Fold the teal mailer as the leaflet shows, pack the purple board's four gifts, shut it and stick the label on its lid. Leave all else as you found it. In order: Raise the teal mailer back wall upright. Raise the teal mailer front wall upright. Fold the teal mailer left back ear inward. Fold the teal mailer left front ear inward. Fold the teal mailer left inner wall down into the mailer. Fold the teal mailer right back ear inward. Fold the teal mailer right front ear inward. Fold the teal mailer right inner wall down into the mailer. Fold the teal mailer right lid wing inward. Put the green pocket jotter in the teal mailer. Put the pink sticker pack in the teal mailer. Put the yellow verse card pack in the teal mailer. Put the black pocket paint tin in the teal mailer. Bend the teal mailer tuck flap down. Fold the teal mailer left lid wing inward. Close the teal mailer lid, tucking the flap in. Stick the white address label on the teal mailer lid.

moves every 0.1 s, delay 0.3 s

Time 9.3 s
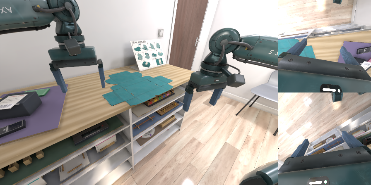C530 R553561326500600499404500472110e614520286 L452543329500600499404500472110e406502271 E483531

hold
B500499500
B502497500
B504494501
B506490502
B507487502
B509484502
B511482502
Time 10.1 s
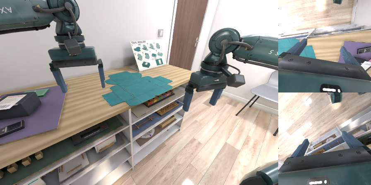C530 R553561326500600499404500472110e615520286 L452543329500600499404500472110e407502272 E483531

B513479502
B514477503
B515474504
B516472504
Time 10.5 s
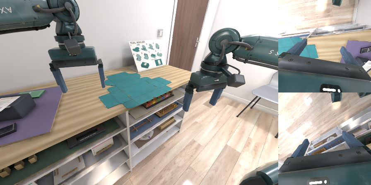C530 R553561326500600499404500471110e615520287 L452543329500600499404500472110e407502272 E483531

B518469504
B519467504
B520466504
B520465504
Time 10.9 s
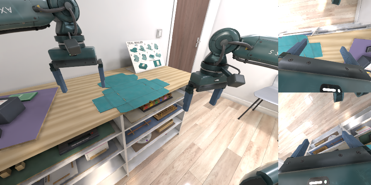C530 R553561326500600499404500471110e616520287 L452543329500600499404500472110e408502273 E483531

B521464505
B522462505
B523462505
B523461505
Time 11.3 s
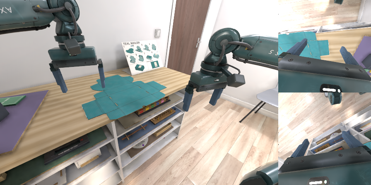C531 R553561326500600499404500471110e614520286 L452543329500600499404500472110e406502271 E483531

B523462505
B522462505
B522462505
B522462505
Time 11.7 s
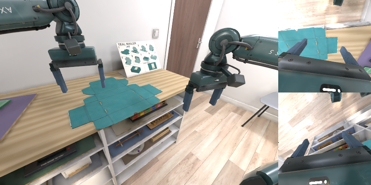C531 R553561326500600499404500471110e616520288 L452543329500600499404500472110e408502273 E483531

B522463505
B521464505
B520465505
B520467504
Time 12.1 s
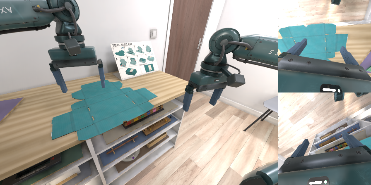C531 R553561326500600499404500471110e616520287 L452543329500600499404500472110e408502273 E483531

B518469504
B517471504
B516473504
B515476503
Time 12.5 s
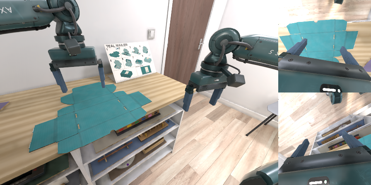C530 R553561326500600499404500471110e614520286 L452543329500600499404500472110e406502271 E483531

B513478503
B511480502
B510483502
B508487502
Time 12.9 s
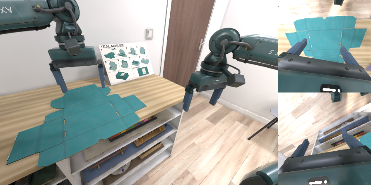C531 R553561326500600499404500471110e615520287 L452543329500600499404500472110e407502272 E483531

B506489502
B504492501
B503495500
hold
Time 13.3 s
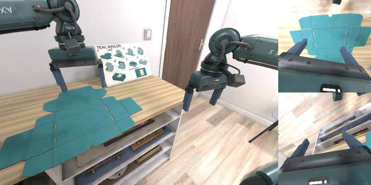C531 R553561326500600499404500471110e614520285 L452543329500600499404500472110e406502271 E483531

hold
hold
hold
hold
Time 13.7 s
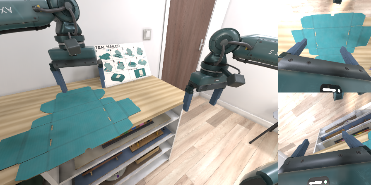C531 R553561326500600499404500471110e614520285 L452543329500600499404500472110e406502271 E483531

R500498500 L500498500
R500493500e500493500 L500493500e500493500
R500486500e500485500 L500486500e500485500
R500480500e500480500 L500480500e500480500
R500476500e499478500 L500476500e501479500
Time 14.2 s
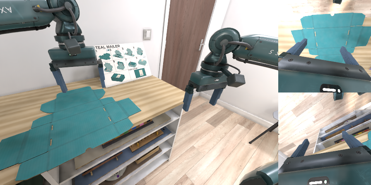C531 R553561326500600499404500472110e614520286 L452543329500600499404500472110e406502271 E483531

R500475500e499478500 L500475500e501478500
R500478500e500479500 L500478500e500479500
R500479500e500479500 L500479500e500479500
R500480500e500480500 L500480500e500479500
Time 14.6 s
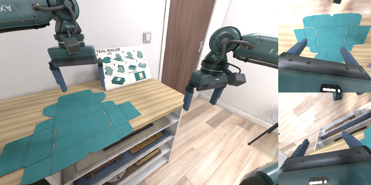C531 R553559326500600499404500471110e614518286 L452542329500600499404500472110e407500271 E483531

R500480500e500480500 L500480500e500480500
R500480500e500480500 L500480500e500480500
R500481500e500480500 L500481500e500480500
R500481500e500481500 L500481500e500480500
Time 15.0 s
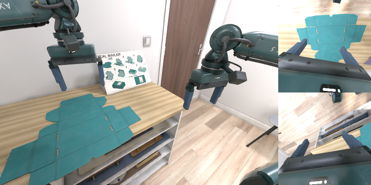C530 R553559326500600499404500471110e614519286 L452541329500600499404500472110e407500271 E483531

R500481500e500481500 L500481500e500481500
R500482500e500481500 L500482500e499481500
R500487500e501482500 L500487500e498482501
R500494500 L500494500
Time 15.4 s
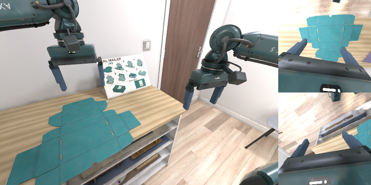C530 R553559326500600499404500471110e614519286 L452541329500600499404500472110e407500271 E483531

hold
hold
hold
hold
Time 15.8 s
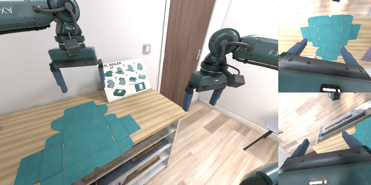C530 R553561326500600499404500472110e614520286 L452544329500600499404500472110e406502271 E483531

L500499500 E501500
E514505
E541516
E574528
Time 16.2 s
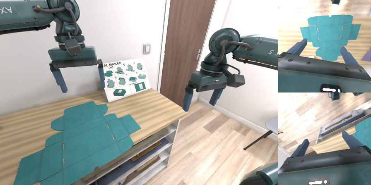C530 R553561326500600499404500472110e614520286 L452543329500600499404500472110e406502271 E483531

E602538
E614543
E607540
E580530
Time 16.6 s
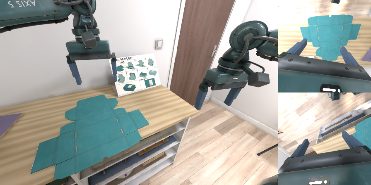C534 R566560317500600499401500485110e621519269 L467542335500600499401500486110e414501284 E491534

hold
hold
hold
hold
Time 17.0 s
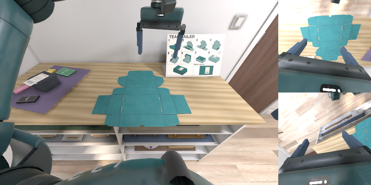C543 R599556279499600499405500530110e627515211 L518538339499600499405500531110e447497317 E518544

hold
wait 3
R501500503500502499500
R502501508501505498500
R503503514503509497500
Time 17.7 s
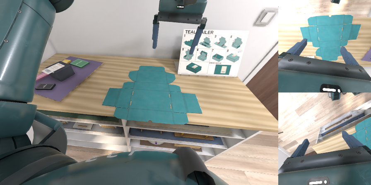C545 R602555272499600499407500537110e626515203 L525537338499600499407500538110e454496320 E522545

R504505521504512496500e500496514
R504506528506515494500e500496520
R503508535508518494500e499495524
R501510540510520495500e498496528
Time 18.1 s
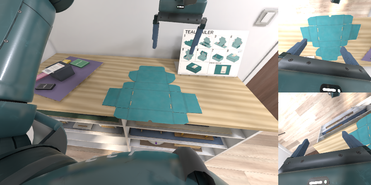C545 R604556277503600502411502546110e626513207 L525537338499600500407500538110e454496320 E522545

R498512545512521496500e497498532
R493514550514521497500e496501536
R487517554515521499500e496506539
R481520555517520503500e494510541
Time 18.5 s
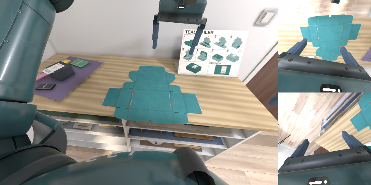C545 R604560293513598512428501569110e625511219 L525538338499600500407500538110e454496320 E522545

R474522555518519506500e493514540
R466524554518518509500e491517540
R460525550517517512500e490521538
R456525546516515515500e489527536
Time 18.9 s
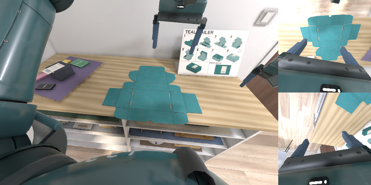C545 R598568316519594528454483587110e622515237 L525537338499600500407500538110e454496320 E522545

R454524540514513517500e488528532
R453523534512512518500e488527527
R454520528510511518500e487525524
R457517522508509517500e489525518
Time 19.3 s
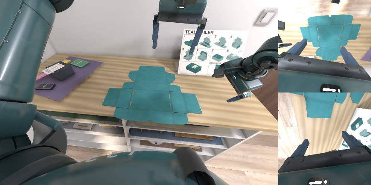C545 R581579337511588546482456588110e617525253 L525538338499600500407500538110e454496320 E522545

R464514517506507515500
R470511512505506513500
R478507508503504510500
R487504504502502506500
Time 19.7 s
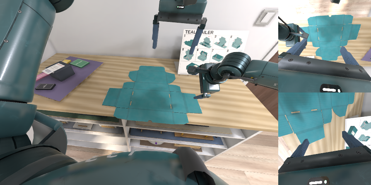C545 R562587349497582557509444582110e612535262 L525537338499600500407500537110e454496320 E522545

R495501502
hold
hold
L493510505501481499460
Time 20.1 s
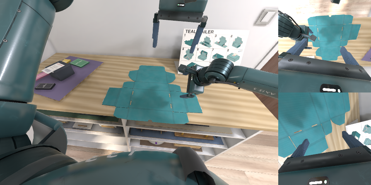C545 R554589352490579560521442579110e610538264 L525537338499600500407500538110e454496320 E522545

L486521511502462498460e480499503
L484524513502456496460e477498502
L484524512502455496460
L484524512502455496460
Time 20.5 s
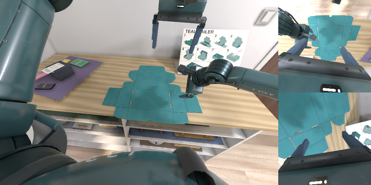C545 R553589352490579560521442579110e610538265 L523540339500600501402500519101e450496321 E522545

L485523512501455495500
L484523512501455494500e482500498
L484524512500455494500e483499497
L484524512500455494500e485500498
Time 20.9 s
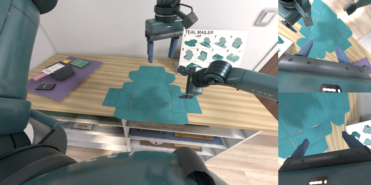C545 R553590352490579560520442579110e610539265 L517550344503600505408505460070e443497321 E522545

L485523513500456493500e485502499
L485523512499456492500e486503499
L484524512498455492500e486505500
L484524512498456492500e484512503
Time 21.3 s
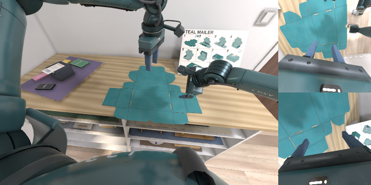C545 R553590352490579560520442579110e610539264 L509562350508599510463512408048e434498321 E522545

L484525513498455491500e482518505
L484524512498456490500e481520505
L484523512497456490500e481522505
L484524512496456489500e483519503
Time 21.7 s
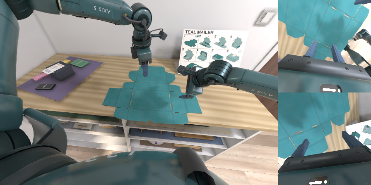C545 R553590352490579560520442579110e610539265 L502573356511598515531510405048e427503322 E522545

L484524512496457489500e483519501
L484524512496457489500e484520501
L485522512496459489500
L491513507498475493500
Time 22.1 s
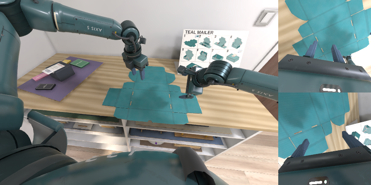C545 R553590352490579560520442579110e610539264 L496584361516597519583497445048e419512323 E522545

L497504502499491498500
L500500500
hold
R500501500500500501460 L500503500
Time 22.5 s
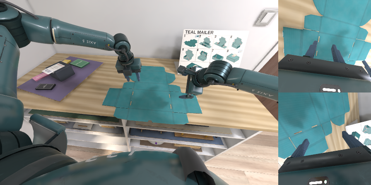C545 R553590352490579560520442579110e610539264 L491591365518596523598484489048e415516323 E522545

R500507502500500501460 L500520501e501513504
R501514504500500500460 L500540503e503525508
R501518506500500499460 L500549505
R502517506500500500460 L500546503
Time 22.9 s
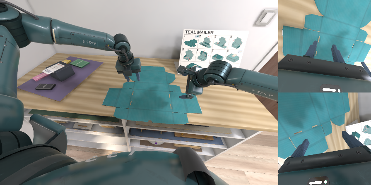C545 R553591352489579560521442579102e610540265 L491592365517596522598485490048e416518324 E522545

R502517505 L500535501
R502517505 L500521501
R501517505 L500510500
R501517506
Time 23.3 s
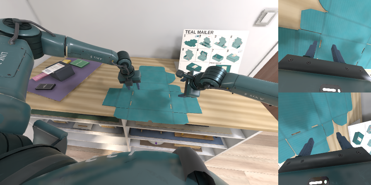C545 R554598355489579560521442579066e608544266 L491612366517596522598485489048e419528327 E522545

R501518506
R501518506
R501517504
R499515500 L499505499
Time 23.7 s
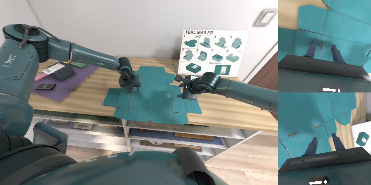C545 R555606357489579560521442579048e606548267 L491615367517596523598485490048e420529328 E522545

R495510494 L495505494
R489507488 L489505488e483508494
R483507481 L483505481
R479507477 L480505478499500499500
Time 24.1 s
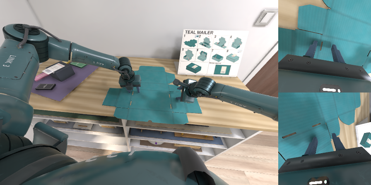C545 R555611358489579561521442579047e605551268 L491615367517596523598485490048e420529328 E522545

R477507475 L478506476
R476507474 L478506475498500500500
R477507474 L478506475e472510484
R478507476 L479505476
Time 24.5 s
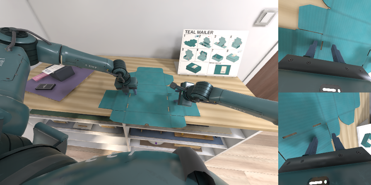C545 R549611351490578562521441578047e606552267 L484614360518595524598484488047e408530323 E522545

R480507479 L481505479
R483507482 L484505483
R489507488 L490505489
R494507494498500501500
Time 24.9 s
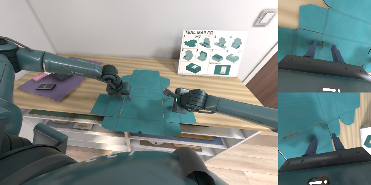C545 R540611342491578562521441578047e606554266 L476615350518596524598485488047e399534317 E522545

hold
hold
R485497487497500502460 L495493499498501498500
R473489477496500503460e494494508 L492481500498502495500
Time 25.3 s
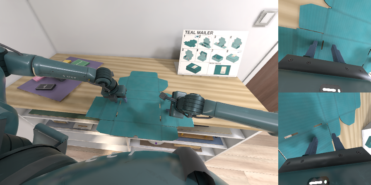C545 R537612338491578561521441578047e605555267 L473615347518596523598485488047e396534315 E522545

R466487473496499502460 L490473503497505489500
R466491471496499502465 L488472504495509484500
R465497470496499502500 L486474507495510480500
R465501470497500502500 L485476510495510479500
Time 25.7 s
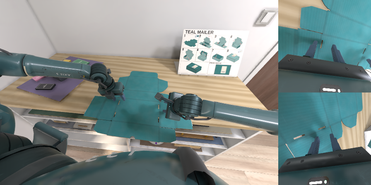C545 R530608332489580558522445580030e604554268 L471610347523595521597479486048e393533311 E522545

R465503471497500502500 L483479511495511480500
R466506471496499502500 L482481512495511480500
R468513472496499502500 L481484513495511480500
R471518475497499502500e477514508 L480487515495511480500
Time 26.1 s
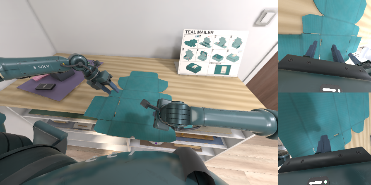C545 R515607319486583554522450583000e597556273 L465598351553585508583450476048e381536298 E522545

R483519486 L481491517495511479500
R495517496 L481496519495511479500
R500514500 L484503520495511480500
R501511501 L488509521495510481500
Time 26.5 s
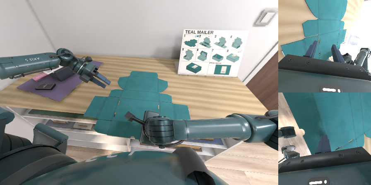C545 R501614308483585550522454586000e585563278 L455591358578561489556423468048e381538298 E522545

R501509502 L496517519497507486500
R501508502 L505522514499503493500
R501506501 L518521503500501497500e517510514
R500505501 L530517494500500499494
